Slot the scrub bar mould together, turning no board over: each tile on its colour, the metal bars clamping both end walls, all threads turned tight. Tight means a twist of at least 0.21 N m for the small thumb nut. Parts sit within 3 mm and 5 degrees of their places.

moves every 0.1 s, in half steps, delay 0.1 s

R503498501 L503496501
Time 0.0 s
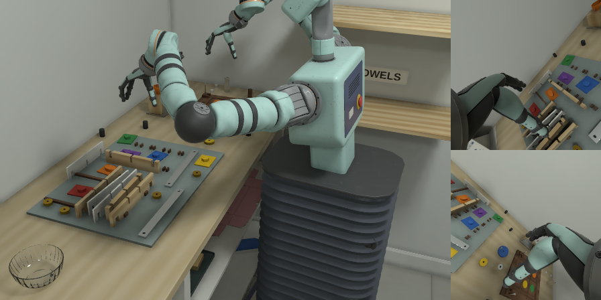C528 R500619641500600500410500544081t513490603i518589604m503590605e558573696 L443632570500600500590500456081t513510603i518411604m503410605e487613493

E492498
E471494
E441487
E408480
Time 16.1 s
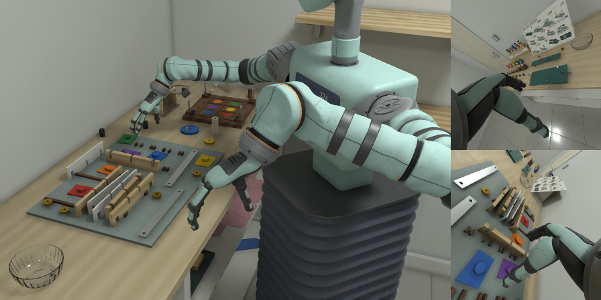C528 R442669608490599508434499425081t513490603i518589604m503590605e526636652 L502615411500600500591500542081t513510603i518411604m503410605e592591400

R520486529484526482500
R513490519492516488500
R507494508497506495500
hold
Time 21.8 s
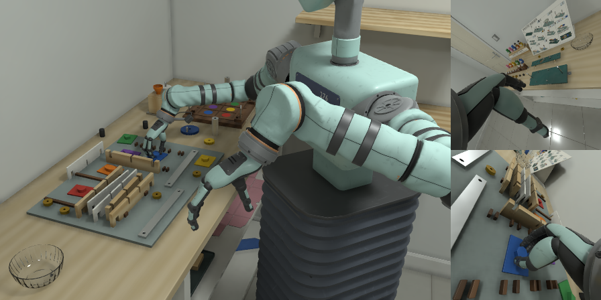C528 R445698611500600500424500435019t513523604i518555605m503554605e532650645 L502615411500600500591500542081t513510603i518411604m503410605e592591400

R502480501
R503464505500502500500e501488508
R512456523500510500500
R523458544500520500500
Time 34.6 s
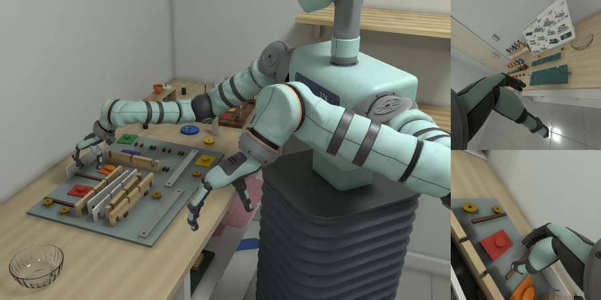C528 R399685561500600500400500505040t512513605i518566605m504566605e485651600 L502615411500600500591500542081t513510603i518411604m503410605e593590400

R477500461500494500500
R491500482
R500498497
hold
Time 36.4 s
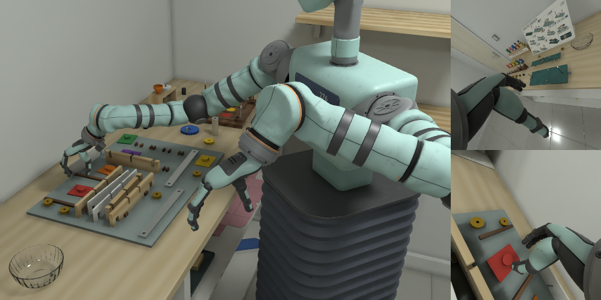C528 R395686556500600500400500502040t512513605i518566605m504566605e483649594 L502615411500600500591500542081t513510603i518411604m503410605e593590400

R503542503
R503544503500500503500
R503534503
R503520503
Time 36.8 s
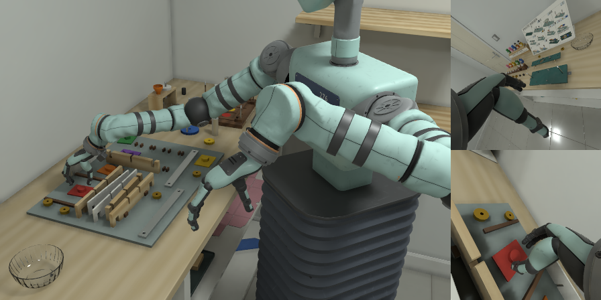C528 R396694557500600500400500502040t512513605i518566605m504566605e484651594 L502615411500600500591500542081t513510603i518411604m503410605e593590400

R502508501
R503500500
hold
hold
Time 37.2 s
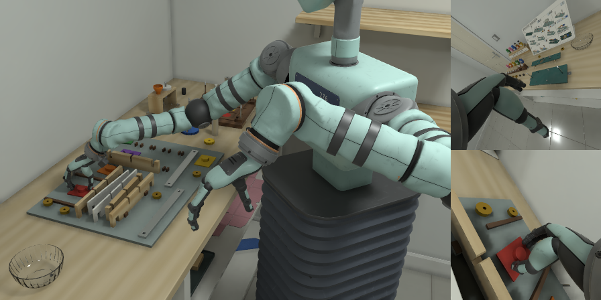C528 R396698557499600500400499502040t512513605i518566605m504566605e484652593 L502615411500600500591500542081t513510603i518411604m503410605e593590400

Rt500504500i500497500m500497500
Rt500506500i500495500m500495500
Ri500495500m500495500
Rt500505500i500494500m500495500
Rt500505500i500494500m500495500
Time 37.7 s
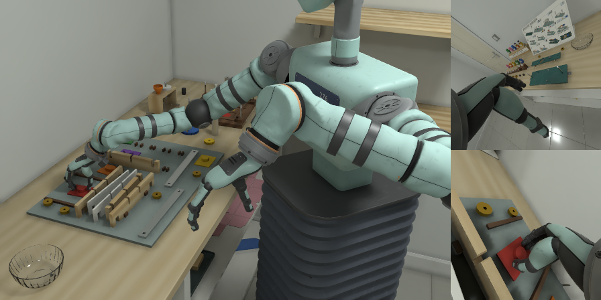C528 R396698557499600500400499502030t513518605i517561605m504561605e484652593 L502615411500600500591500542081t513510603i518411604m503410605e593590400

Ri500494500m500495500
Rt500505500i500494500m500495500
Rt500500499i500499500m500495500
Rm500495500
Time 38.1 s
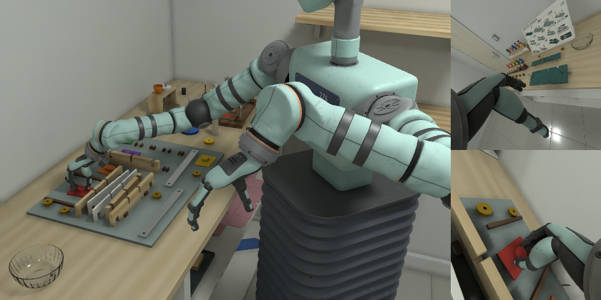C528 R396698557499600500400499502021t512522605i518556606m504555605e484652593 L502615411500600500591500542081t513510603i518411604m503410605e593590400

R502498501t500503499i500496499m500500499
Rt501509499i500493499m500500499
Rt501513498i500491498m500499499
Rt501515496i500491497m500497499
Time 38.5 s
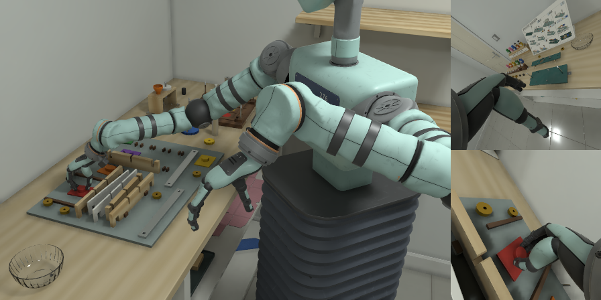C528 R396698557499600500400499502020t513522605i518555606m504554605e484652593 L502615411500600500591500542081t513510603i518411604m503410605e593590400

Rt501512497
Rt501509498i499493498
hold
hold
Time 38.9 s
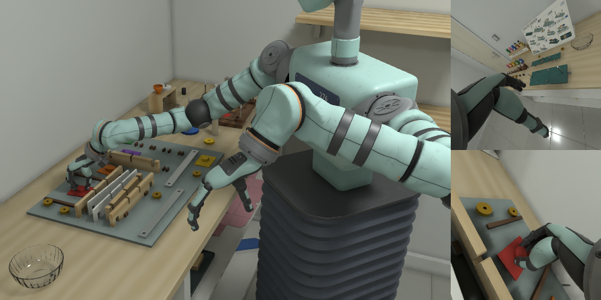C528 R396698557499600500400499502019t512523604i518555606m504554605e484652593 L502615411500600500591500542081t513510603i518411604m503410605e593590400

R502480501
R503460503
R508438509
R516424521
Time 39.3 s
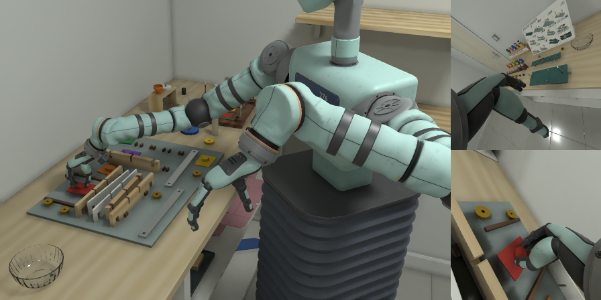C528 R396694557499600500400499502019t512523605i518555606m504554605e484651594 L502615411500600500591500542081t513510603i518411604m503410605e593590400

R534428543t502511497i500491497
R551444564t502512497e526504570
R561466577t502513497i499490497
R565486586500502497500m500497499
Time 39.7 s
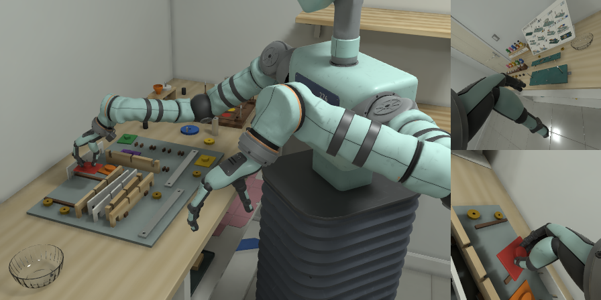C528 R404679567499600500400499502019t512523605i518554605m504554605e490652610 L502615411500600501591500542081t513510603i518411604m503410605e593590400

R566496587
R566498584i500490497
R566500584500502500500
R567500585
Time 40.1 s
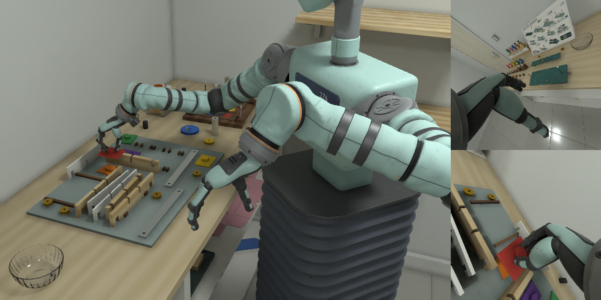C528 R418678586499600500400499503019t512523605i518555606m504554605e504654627 L502615411500600500591500542081t513510603i518411604m503410605e593590400

R567498585
R567498585501502498500
R567500585
R567500585
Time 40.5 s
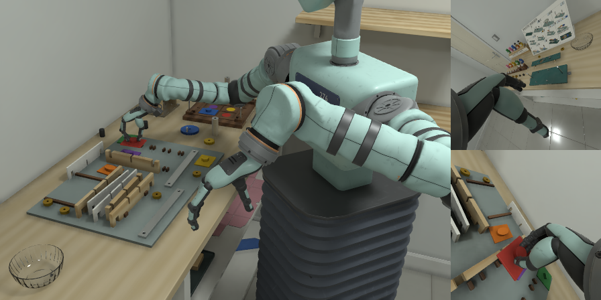C528 R431678602499600500400499504019t512523605i518555606m504554605e517652638 L502615411500600500591500542081t513510603i518411604m503410605e593590400

R566498584e585488538
R566498584500502500500
R566498584
R566498584501502498500
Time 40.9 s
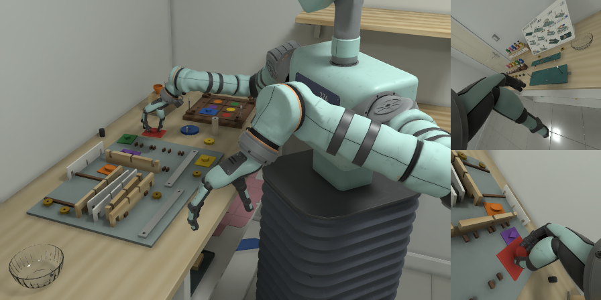C528 R447678623498600500400499505019t512523605i518555606m504554605e542648649 L502615411500600500591500542081t513510603i518411604m503410605e592591400

R566498584501502498500
R567498583
R567498583500502500500e575486499
R566498584e569490494
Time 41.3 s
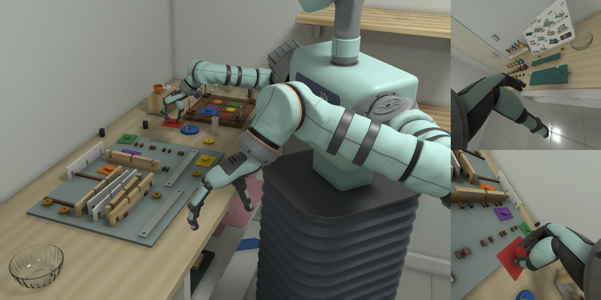C528 R462678641499600500400499506019t512523605i518555606m504554605e560644650 L502615411500600500591500542081t513510603i518411604m503410605e592591400

R566498584501502498500
R565498581
R565498581
R566498584500502500500
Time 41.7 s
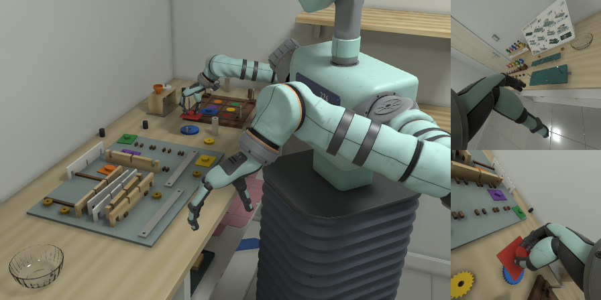C528 R474678658499600500400499507019t512523605i518555606m504554605e570641649 L502615411500600500591500542081t513510603i518411604m503410605e592591400

R566498584e537492489
R565498581503502500500
R565498581503502500500
R565500581
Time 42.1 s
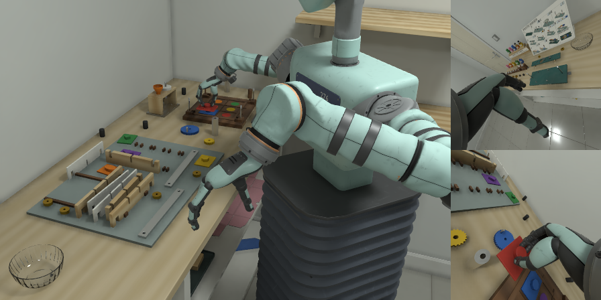C528 R491678679499600500400499508019t512523605i518555606m504554605e580637647 L502615411500600500591500542081t513510603i518411604m503410605e592591400

R562514579500502500500
R556530574
R540546553
R523556529
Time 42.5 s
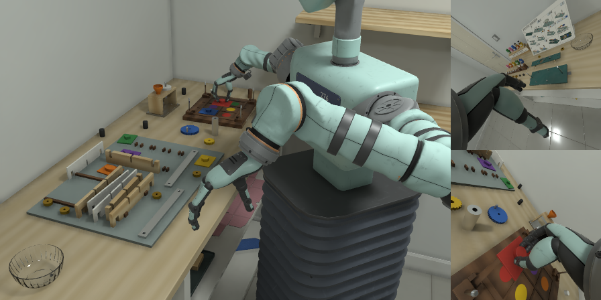C528 R502682694498600500400498509019t512523605i518555606m504554605e581638647 L502615411500600500591500542081t513510603i518411604m503410605e592591400

R510546510
R502528501
R501512498
hold
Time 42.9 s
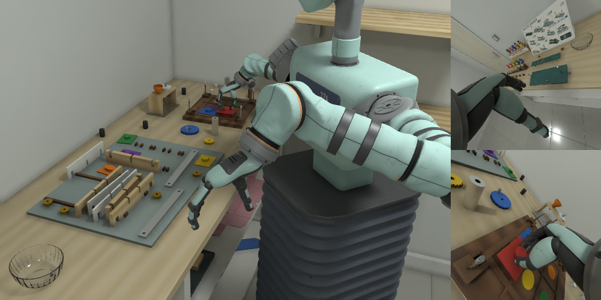C528 R506692698498600500400498509019t512523605i518555606m504554605e578643645 L502615411500600500591500542081t513510603i518411604m503410605e592591400

hold
hold
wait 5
R500498497
hold
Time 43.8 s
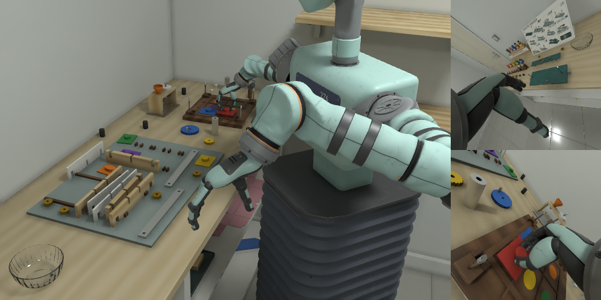C528 R506693698499600500400499509019t512523605i518555606m504554605e578643645 L502615411500600500591500542081t513510603i518411604m503410605e592591400

hold
hold
R500502497501502498500e495510496
R500508497e495510496
R500510500e496506499
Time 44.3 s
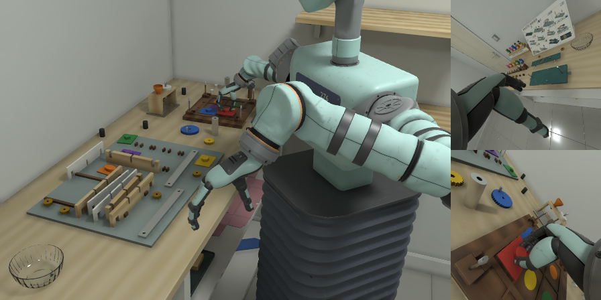C528 R505694697499600501401499510019t512523605i518555606m504554605e578644644 L502615411500600500591500542081t513510603i518411604m503410605e592591400

R500510500e496506499
Re497504497
hold
hold
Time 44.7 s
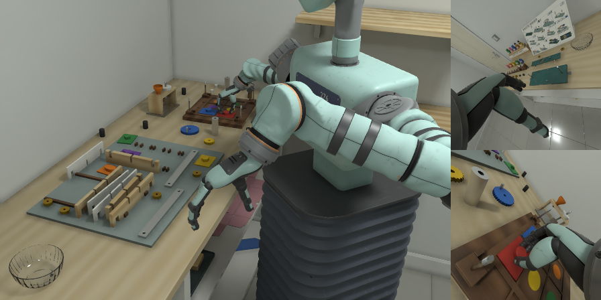C528 R505696697499600501401499510019t512523605i518555606m504554605e577645644 L502614411500600500591500542081t513510603i518411604m503410605e592590400

hold
hold
hold
hold
R501496498501500498500
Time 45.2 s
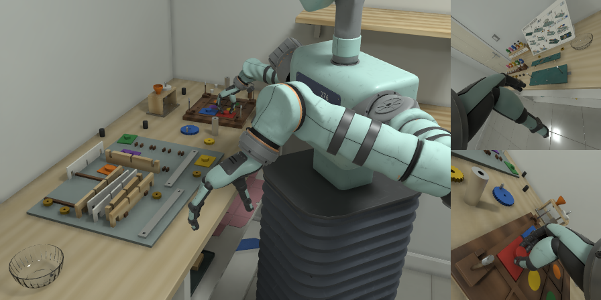C528 R505696697499600501401499510019t512523605i518555606m504554605e577645644 L502615411500600500591500542081t513510603i518411604m503410605e592590400

hold
R502496501
hold
R500498500
